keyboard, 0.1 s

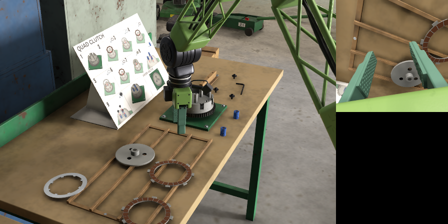R 36 679 1180, 0 100 1, 17 1 -98, 60. Base. Camera 765, 0 47 88, 100 -1 0

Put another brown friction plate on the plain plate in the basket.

> a6 f6 s22 e3
